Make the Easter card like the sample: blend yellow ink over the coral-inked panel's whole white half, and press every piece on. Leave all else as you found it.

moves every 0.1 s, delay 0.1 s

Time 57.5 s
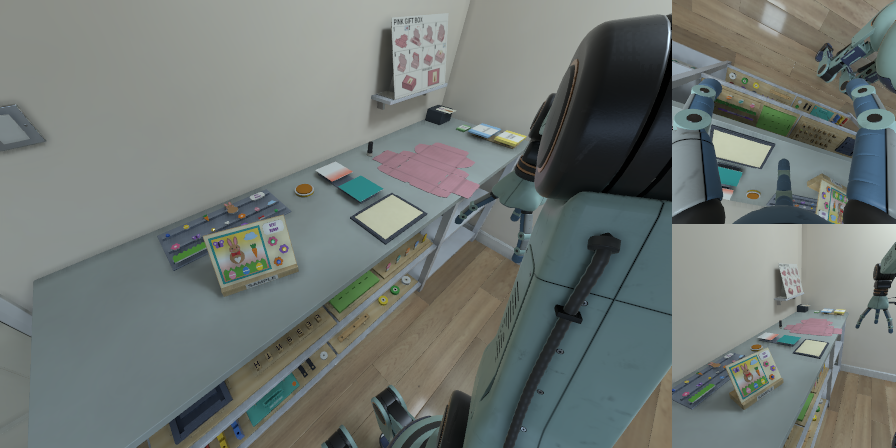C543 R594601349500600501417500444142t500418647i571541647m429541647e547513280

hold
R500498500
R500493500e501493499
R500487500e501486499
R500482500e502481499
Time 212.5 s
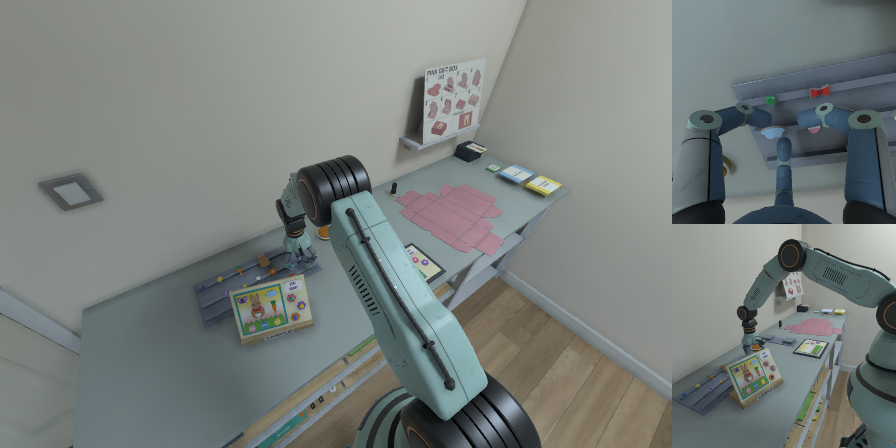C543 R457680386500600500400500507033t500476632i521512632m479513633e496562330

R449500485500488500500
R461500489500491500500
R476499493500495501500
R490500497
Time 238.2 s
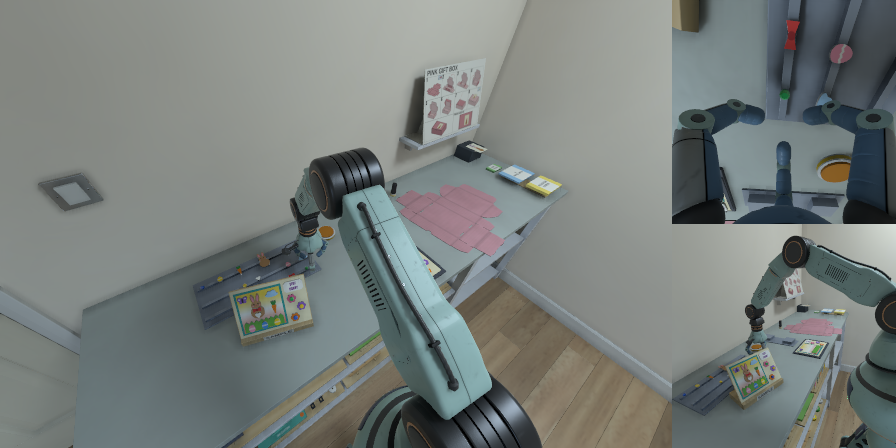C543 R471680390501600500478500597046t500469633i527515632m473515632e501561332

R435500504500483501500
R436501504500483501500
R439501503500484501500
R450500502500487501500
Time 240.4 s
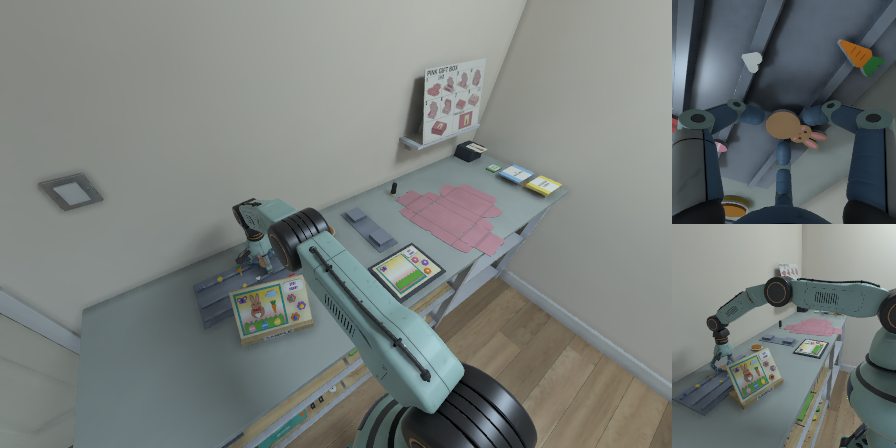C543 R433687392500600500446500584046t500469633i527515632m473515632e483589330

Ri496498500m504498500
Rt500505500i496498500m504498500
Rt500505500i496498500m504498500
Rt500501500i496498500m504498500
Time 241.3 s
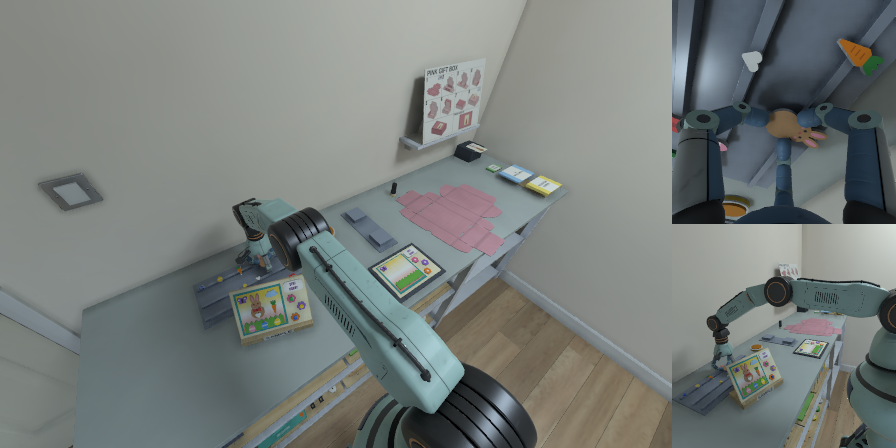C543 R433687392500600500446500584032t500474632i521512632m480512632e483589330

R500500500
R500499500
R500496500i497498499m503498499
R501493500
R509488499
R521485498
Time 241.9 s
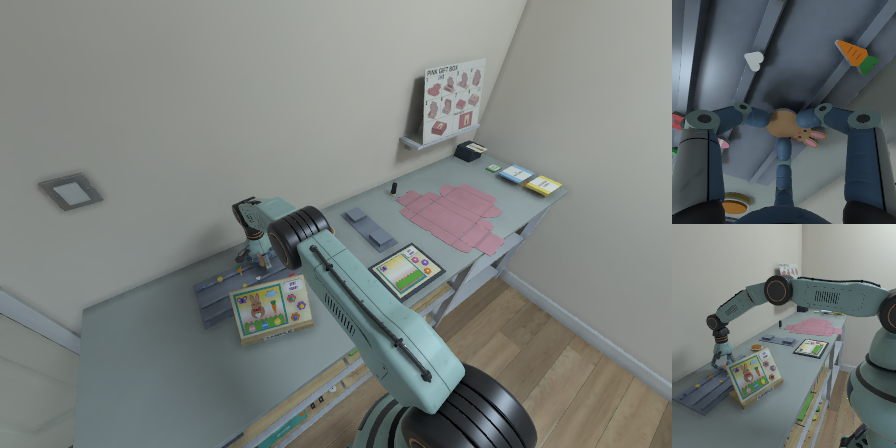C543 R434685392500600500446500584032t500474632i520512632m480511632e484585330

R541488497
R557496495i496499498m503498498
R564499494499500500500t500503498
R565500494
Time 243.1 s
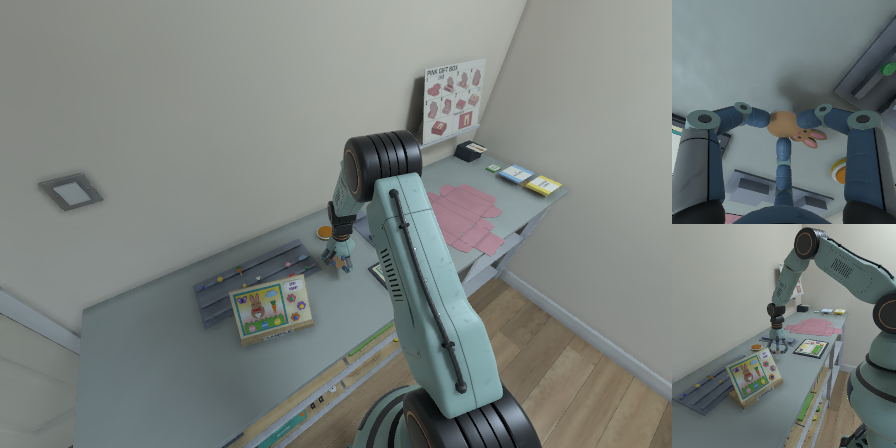C543 R515681385499600501446499584032t500475632i520512632m480511632e524549333

R564500494
R565500495
R565500495
R561501495
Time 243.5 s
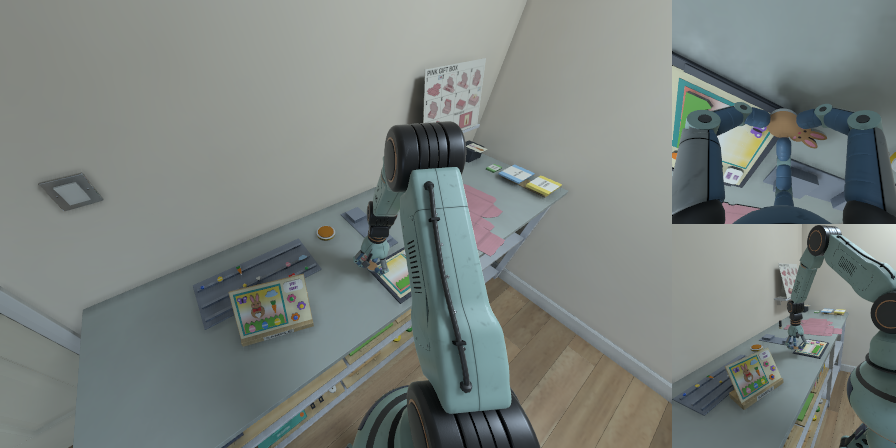C543 R540681383499600500445500583032t500475632i520512632m480511632e540547333

R545505496
R528508498
R513506500
R504502500
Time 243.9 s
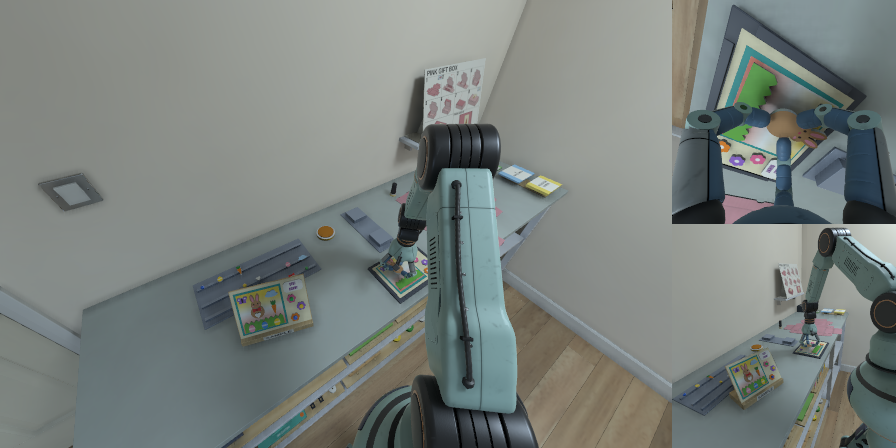C543 R558683381500600500445500583032t500475632i520512632m480511632e548548334

hold
hold
hold
hold
hold
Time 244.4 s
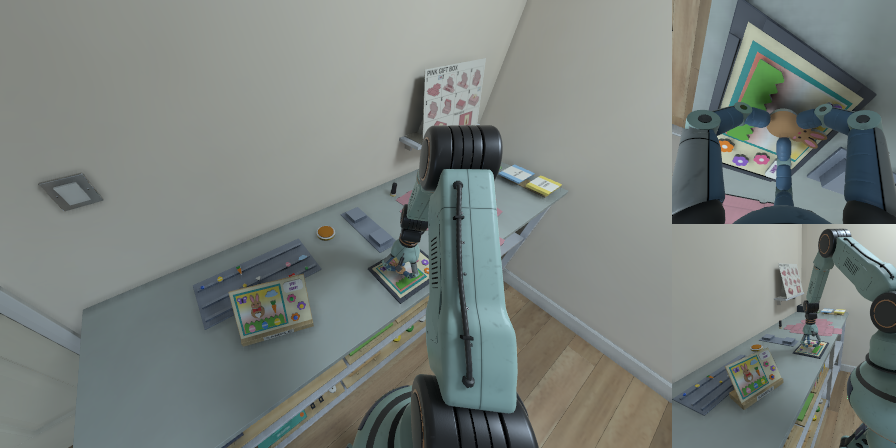C543 R558683381500600500445500583032t500475632i520512632m480511632e548548334

R499505501498499499500
R499510501497499498500
R499510501498500498500
R500507501499500499500
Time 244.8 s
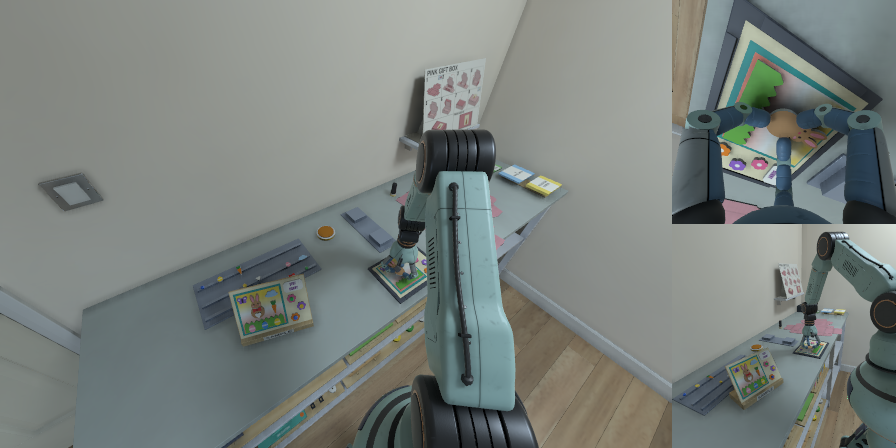C543 R558687382502600497444504583032t500475632i520512632m480511632e547551336

R500504499
hold
R500500500
Rt500503498i497498499m504499498
hold
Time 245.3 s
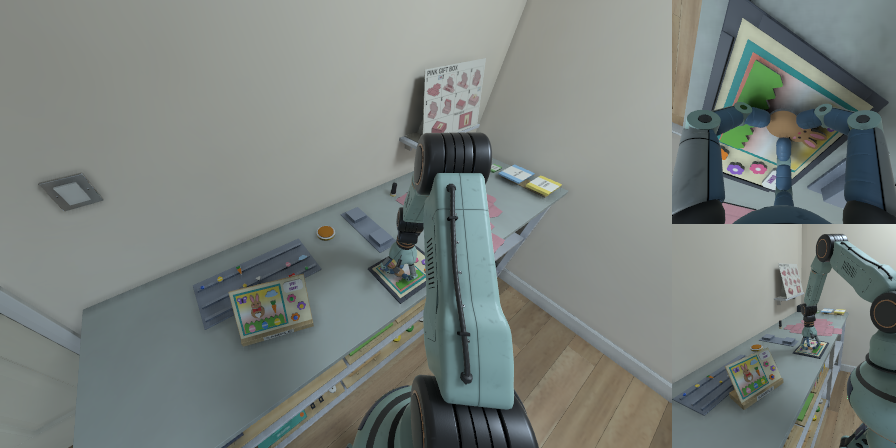C543 R558687382502600496444504583032t500475632i520512632m480511632e547552337

hold
Rt500501499i498499499m502499499
Rt500500501i499500500m500499500
Rt500498500i502501500m498501500
Rt500496500i504502500m496502500
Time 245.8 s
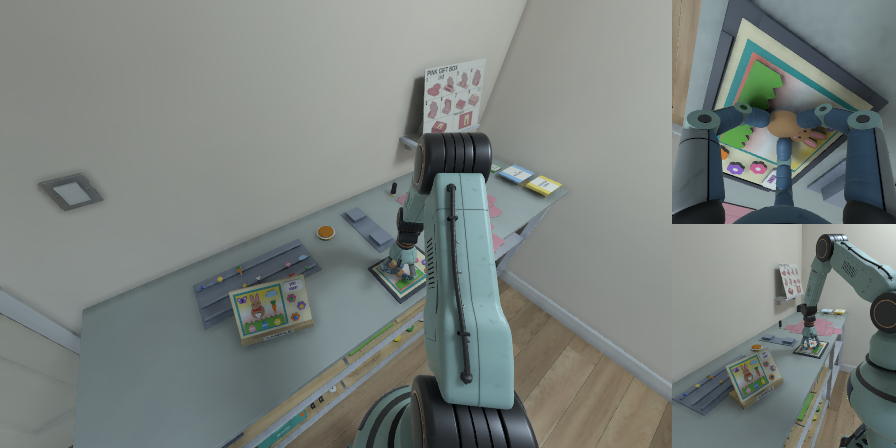C543 R558687382502600496444504583032t500475633i520512632m480511632e547552337

Rm496503500
Rm497502500
Ri502501500
hold
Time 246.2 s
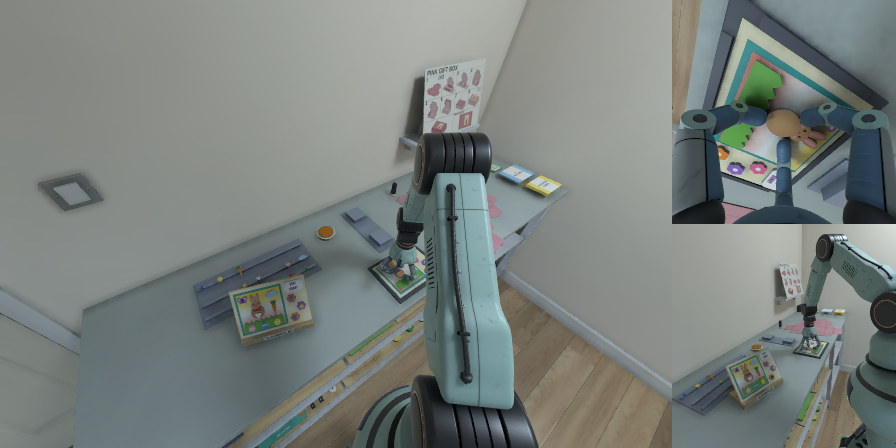C543 R558687382502600496444504583041t500471632i524514632m476514632e547552337

R500498500
R500495500
R500495500
hold
hold
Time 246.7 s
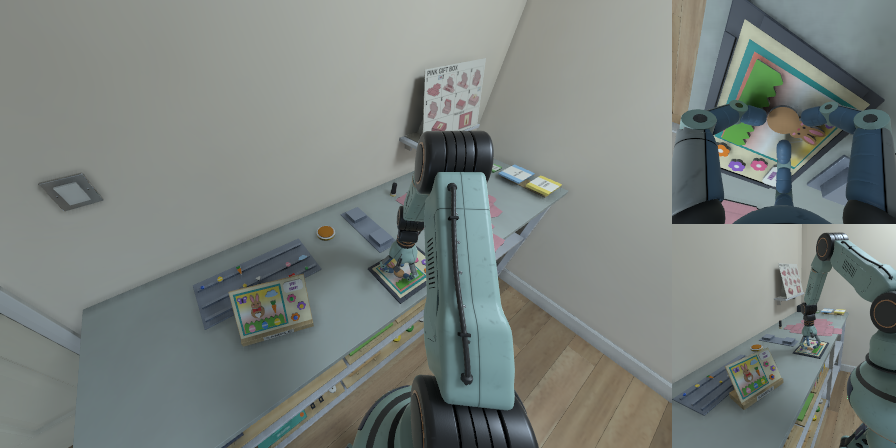C543 R558686382502600496444504583042t500471632i525515632m476514632e547551336

R500500500
hold
Rt500506500i496497500m504498500
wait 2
Rt500503500i496498500m504498500
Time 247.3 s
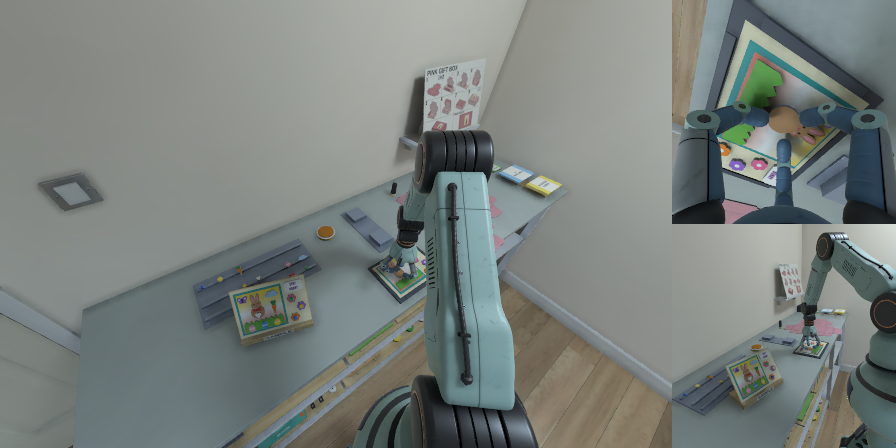C543 R558686382502600496444504583033t500476632i522512632m479512632e547551336

Rt500502500i496498500m504498500
Rt500503500i496498500m504498500
Rt500503500i496498500m504498500
Rt500503500i496498500m504498500
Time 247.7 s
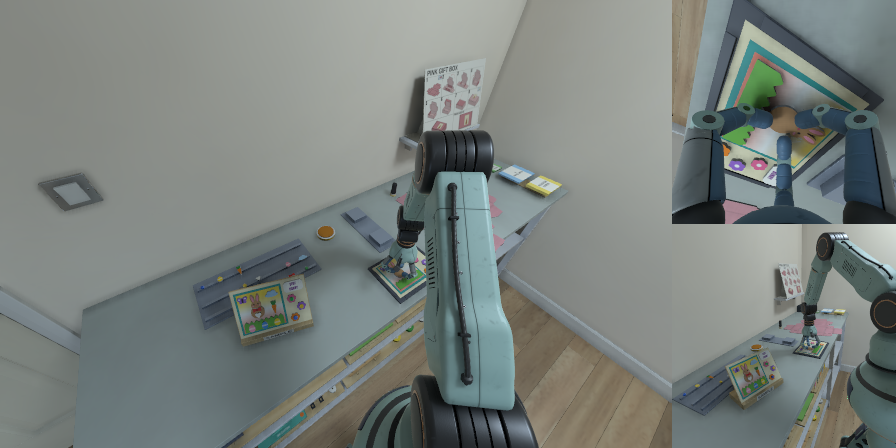C543 R558686382502600496444504583025t500479632i518510632m483510632e547551336

Rt500504500i496498500m504498500
Rt500504500i496498500m504497500
Rt500504500i496498500m504497500
Rt500504500i496498500m504497500
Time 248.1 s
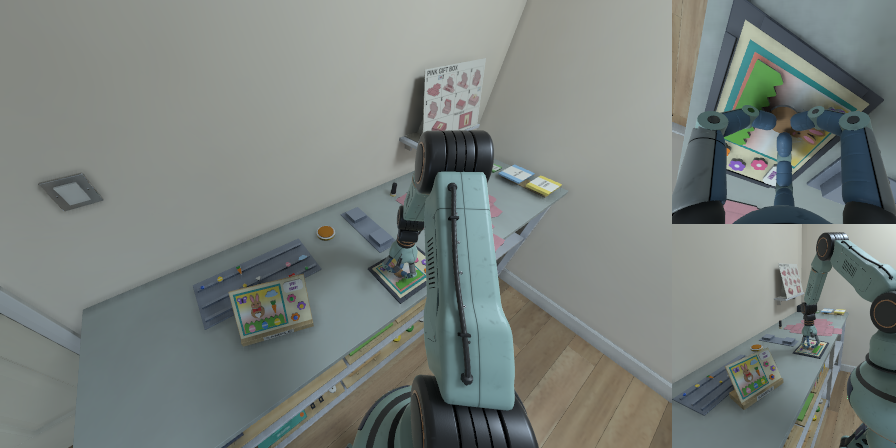C543 R558686382502600496444504583016t500483633i513508632m487508632e547551336

Rt500504500i496497500m504498500
Rt500504500i496497500m504498500
Rt500504500i496497500m504498500
Rt500505500i496498500m504498500
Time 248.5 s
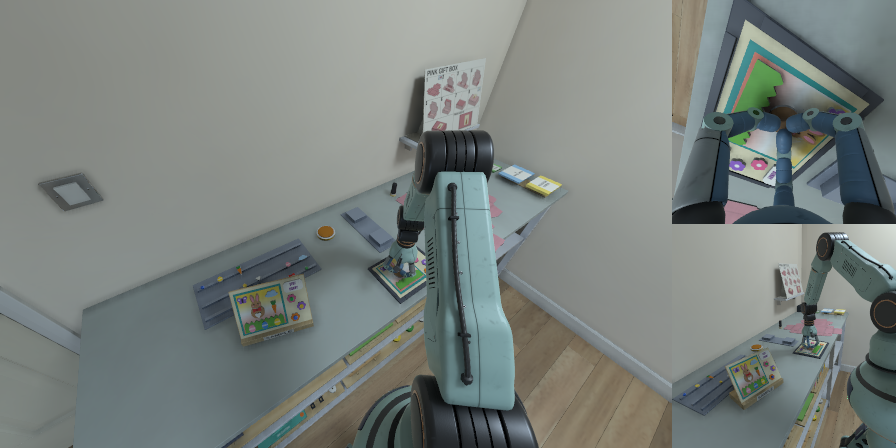C543 R558686382502600496444504583005t500488633i509505633m492505632e547551336

Rt500505500i496498500m504497500
Rt500505500i496498500
R498501502t500501499i498499499m502499499
R496502505t500503498i495498497m505497497
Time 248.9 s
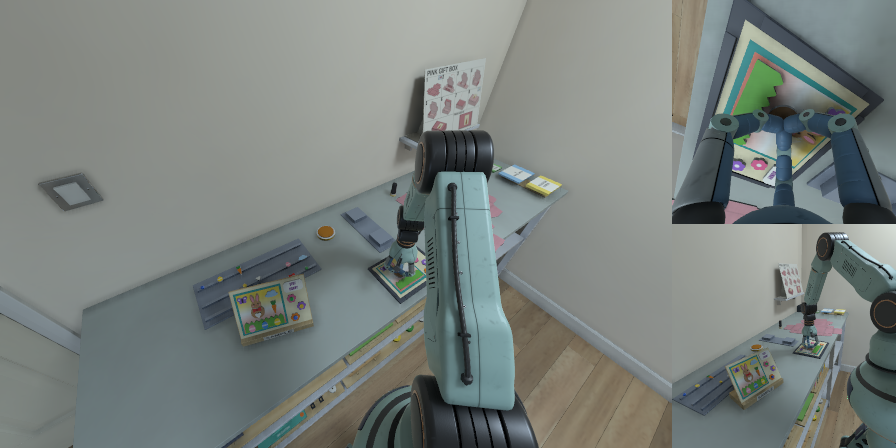C543 R558686382502600496444504583000t500492634i507504634m493504634e547551336

R496504506i495497496
R498505504
R499505501
R500506499
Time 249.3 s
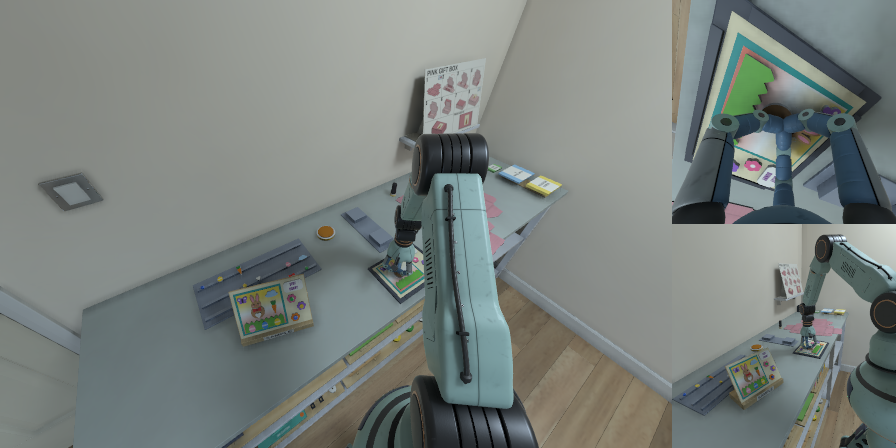C543 R557687384503600496444504583000t500492633i507503633m494503633e546553338

R500507499m505498497
hold
Rt500503499
hold
Ri495499498m504499498
R500503499
R500498499t500502499
R500495500
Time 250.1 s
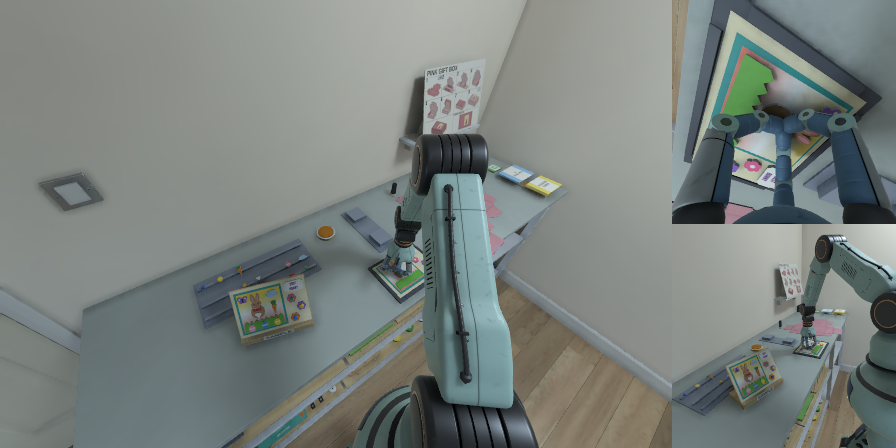C543 R557687384502600497444504583000t500493633i507503633m493504633e546553337

hold
R500498500
hold
hold
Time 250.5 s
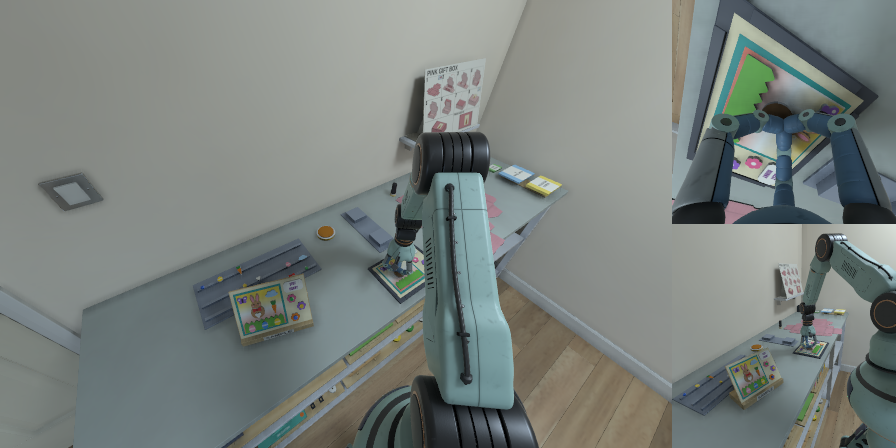C543 R557686383502600496444504583000t500492633i507503633m493504633e546552337

R500498500t500501499i497499498m503499498
R499495500t500494500i504503499m496503499
R493488501t500487500i511507499m489507499
R483483503t500485501i513508500m487508500
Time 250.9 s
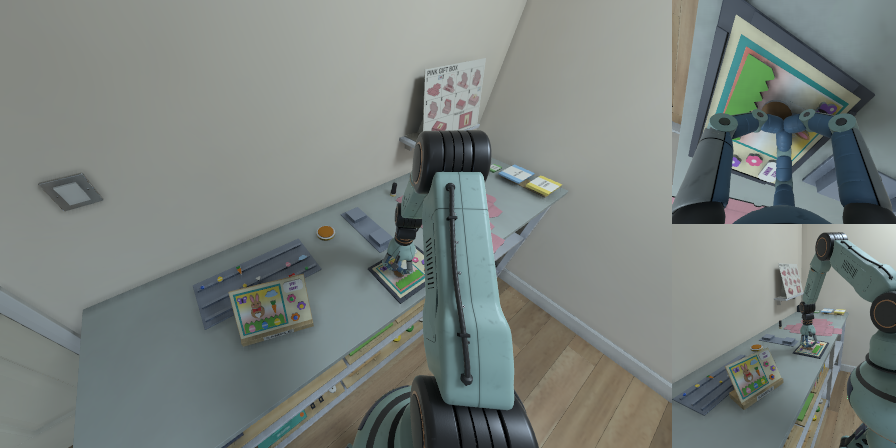C543 R554682384502600496444504583014t500484633i512507632m488507632e545550336

R466488507t500490500i510506500m490505500
R449495509
R442499510501500501500m498501500
R439500510
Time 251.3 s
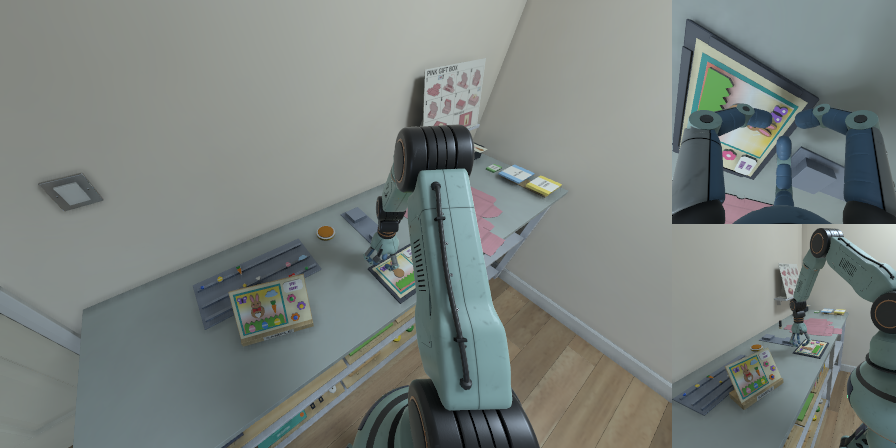C543 R535680387502600497444504583029t500477633i520511632m481511632e534549335

R440500510501501501500
R440500510
R440500510501500501500
R439500510
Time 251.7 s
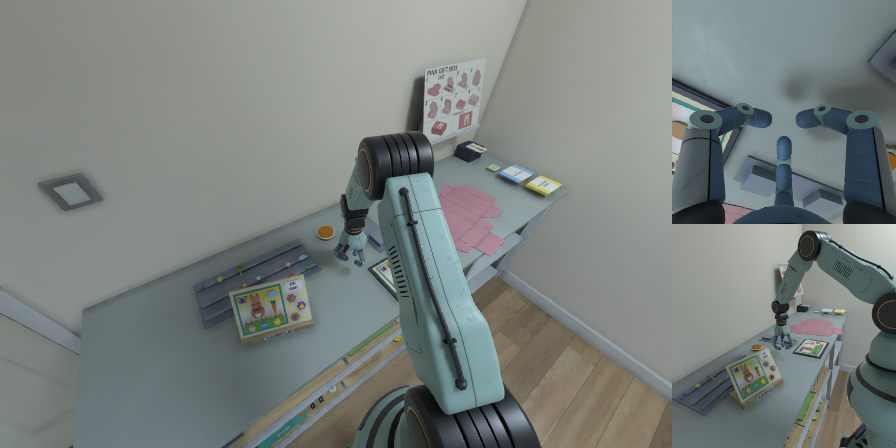C543 R509679392502600498445503583030t500477633i520511632m481511633e520553335

R439500510501500501500
R440500510
R441500511501500501500
R445500510
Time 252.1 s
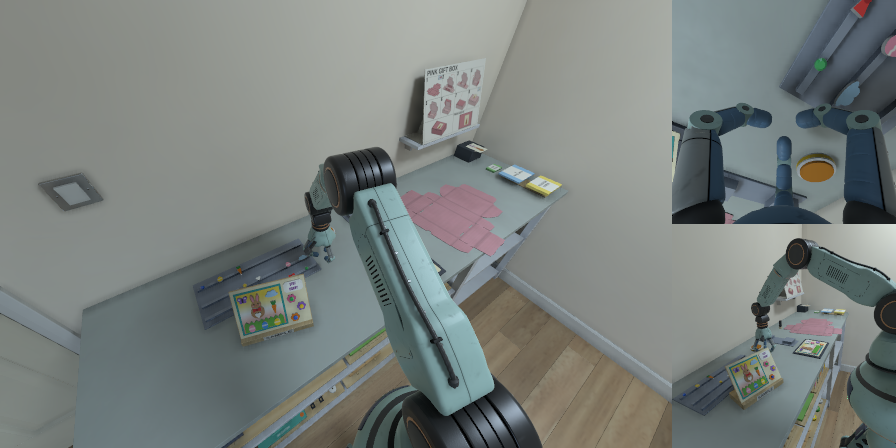C543 R482679396501600499445502583030t500477633i520512632m481511633e507561335

R455500507501500501500
R468500505
R484500503
hold
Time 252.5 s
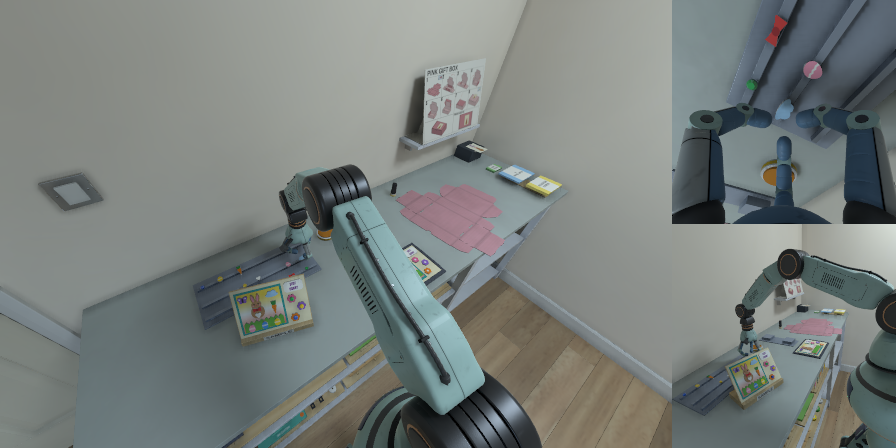C543 R467679399501600500445501583030t500477633i520512632m481511633e500568335

hold
hold
hold
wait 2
R500509500500501501500
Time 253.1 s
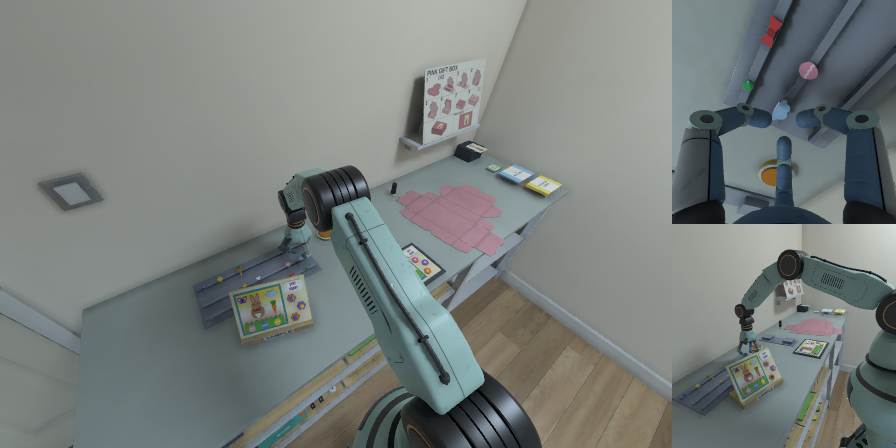C543 R467679399500600500445500583030t500477633i520512632m481511633e500568335

R500518499500502501500
R501519500
R501514500
R500508500
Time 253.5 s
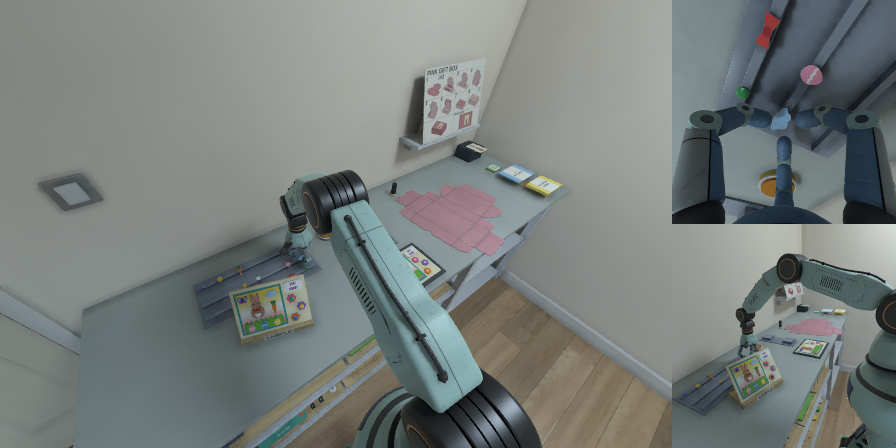C543 R467686399500600500446500584030t500477633i520512632m481511633e500572336

R500503500
R500500500
hold
Rt500506500i496498500m504497500
hold
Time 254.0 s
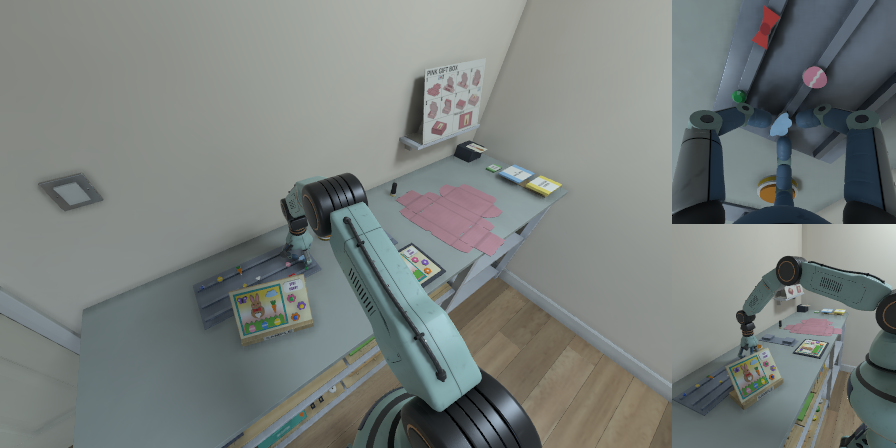C543 R467687399500600500446500584029t500478633i519511632m481511633e500573337

Ri496498500m504497500
Rt500501500i496497500m504498500
Rt500498500i496497500m501500500
Ri496497500
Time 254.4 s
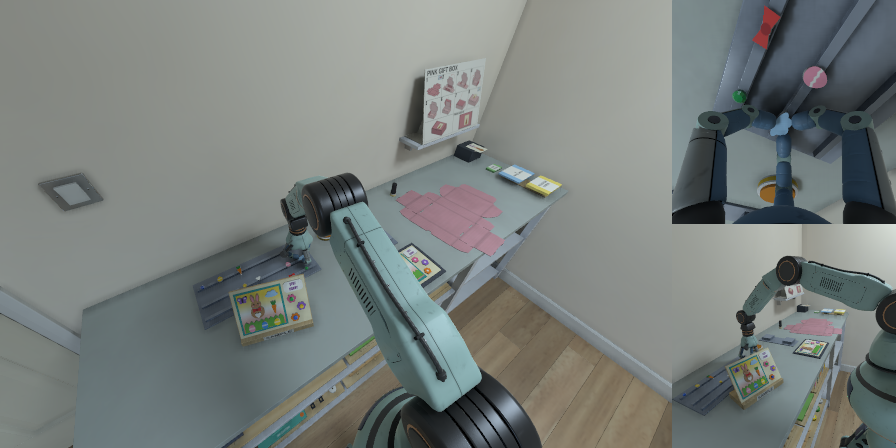C543 R467687399500600500446500584020t500481633i514508633m484509633e500573337

Rt500501499i499500499m502499499
Rt500504498i497498497m505497497
Rt500503499i498499498m504498498
R500499500
R500498500
R500496500
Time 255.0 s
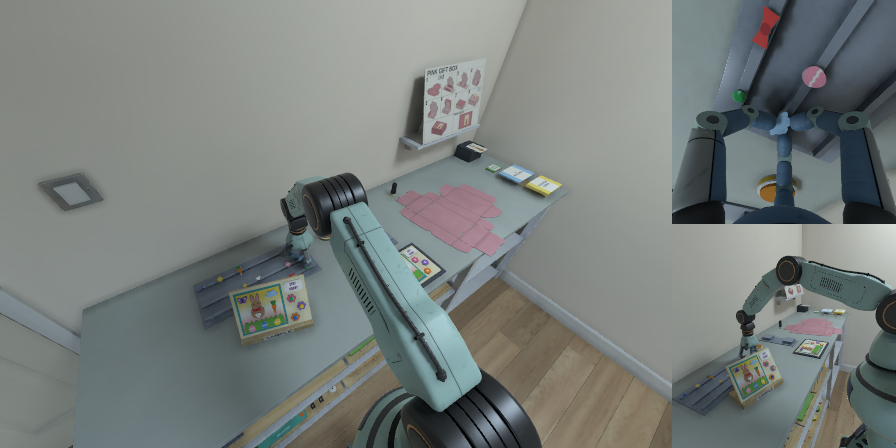C543 R467686399500600500446500584018t500482632i514508632m486509633e500572337

R502493500t500502499
R509487500
R519484500
R538489500
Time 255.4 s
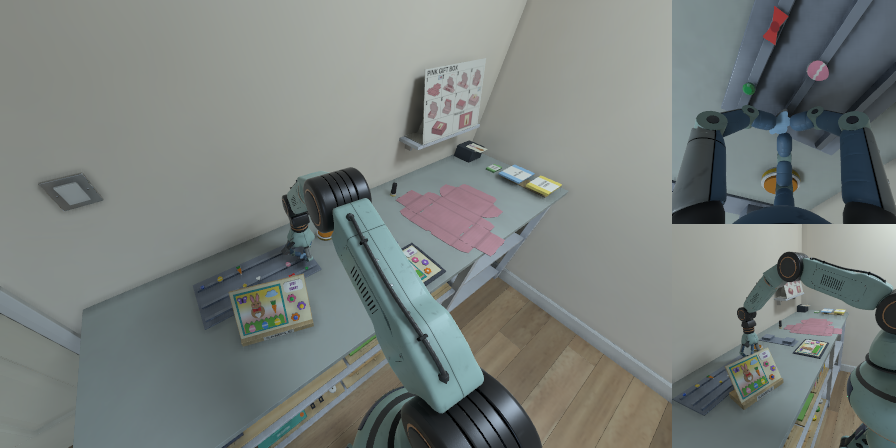C543 R472682399500600500446500584018t500482632i514508632m486509633e502567336

R555496499
R562500499
R564500499
R563500500
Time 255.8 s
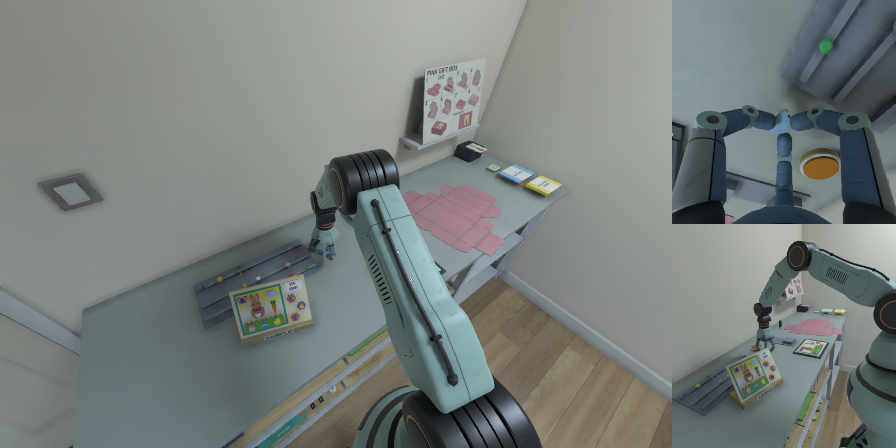C543 R498681398499600500446499584018t500482632i514508632m486509633e516559337

R563500499500499499500
R563500499
R563500500
R564499500
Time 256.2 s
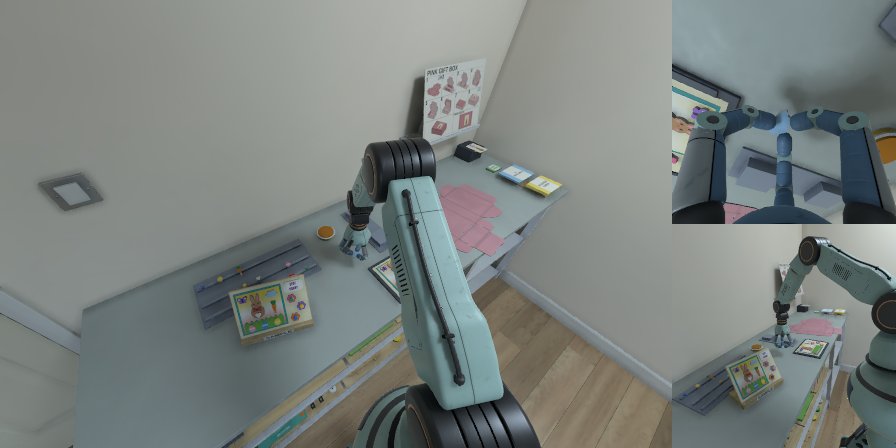C543 R526681398499600500446499584018t500482632i514508632m486509633e530555338

R563500499
R562500499
R559501500500499500500
R545505500
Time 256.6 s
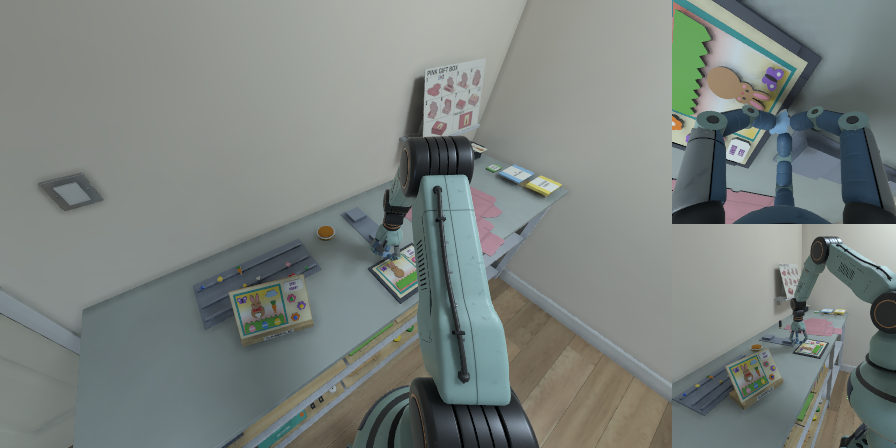C543 R553681398499600500445499583018t500482632i514508632m486509633e546555339

R528508500
R512506500
R503502500
R500500500
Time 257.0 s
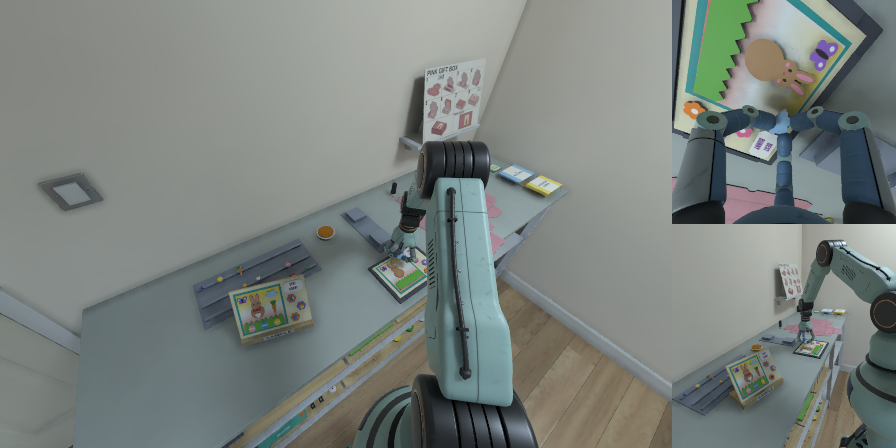C543 R561683398499600500445499583018t500482632i514508632m486509633e550557339

hold
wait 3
R500507500500501499500
R500513501499502499500
R499513501
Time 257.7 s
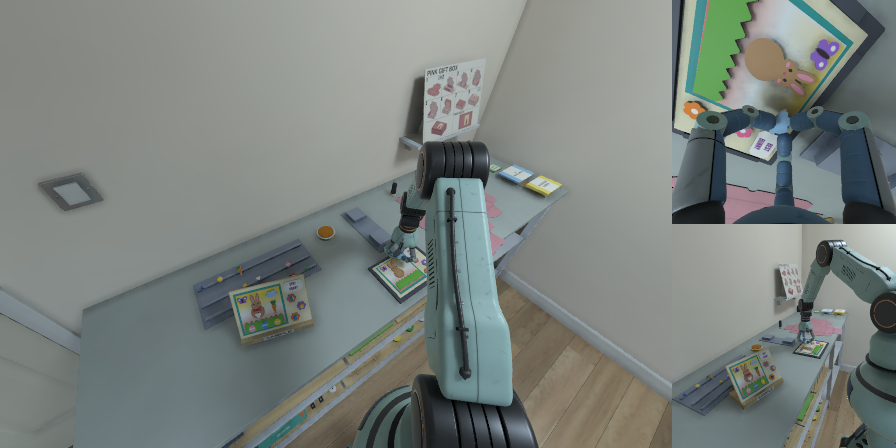C543 R561685398500600500446500584018t500482632i514508632m486509633e550559341

R499509500
R500504499
hold
Ri497498498
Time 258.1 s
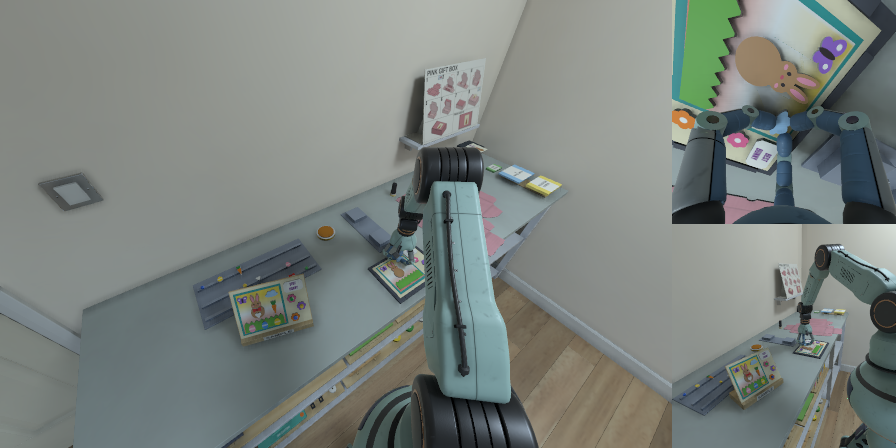C543 R561688398500600500446501584018t500482632i514508632m486509633e550561341

Rt500503499m503497498
Rt500503498i496497497m504497497
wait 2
Rt500501499i498499499m502498499
Rt500500501i500500501m500500501
Rt500498500i502501500m498501500
Rt500496500i504502500m496502500
R500501500
Rt500498500m498501500
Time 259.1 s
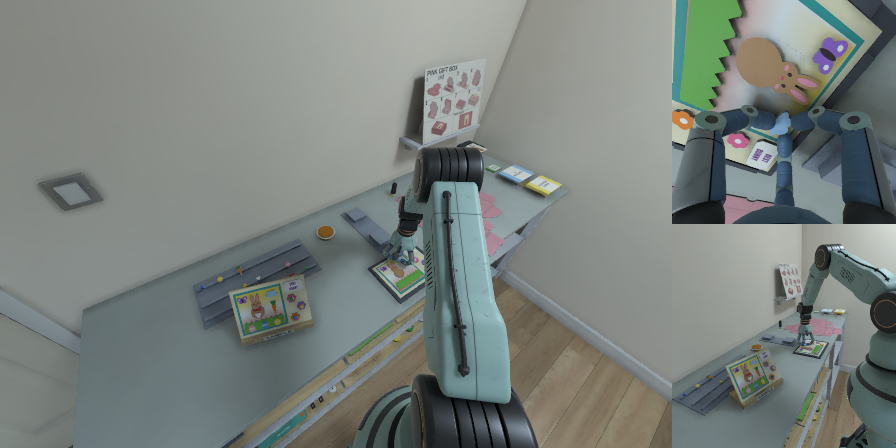C543 R561688398500600499446501584023t500479632i516509632m484510632e550561341

Ri502501500m498501500
Rm499500500
R500498500
R500494500
R500493500
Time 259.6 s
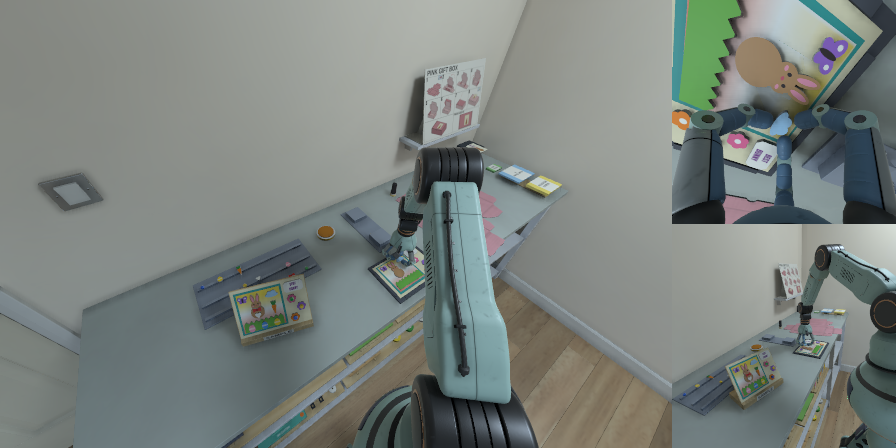C543 R561688398500600499446501584027t500478632i518511632m482511633e550560341

hold
hold
hold
Rt500505500i496498500m504497500
hold
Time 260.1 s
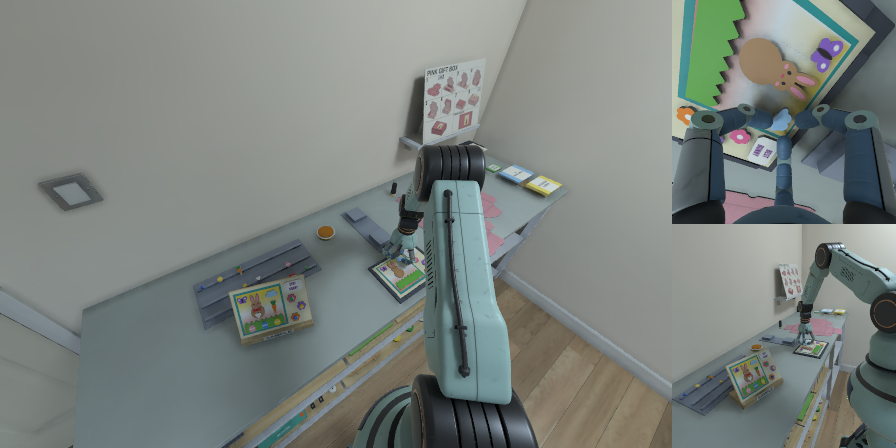C543 R561686398500600499446501584027t500478632i518511632m482511633e550559341

Ri496498500m504497500
Rt500503501i496497500m504498500
Rt500503501i496497500m504498500
Rt500503500i496497500m505498500
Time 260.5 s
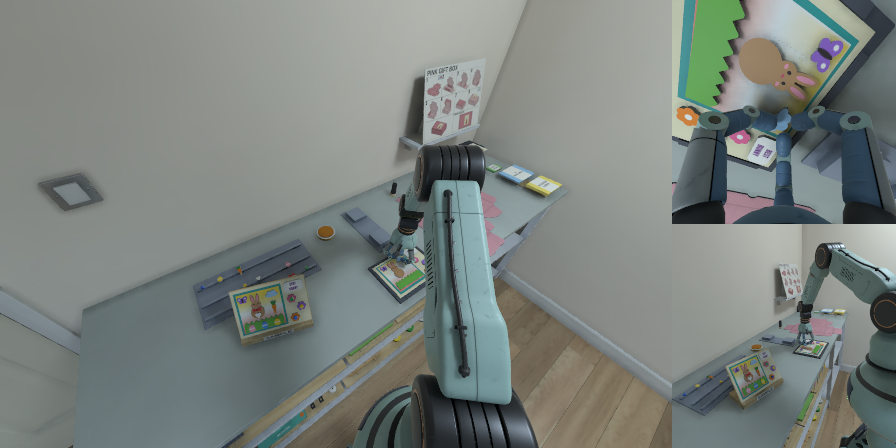C543 R561686398500600499446501584016t500484633i514508632m486508633e550559341

Rt500504500i496498500m505498500
Rt500505500i496498500m504497500
Ri496498500m504497500
Rt500505500i496498500m504497500
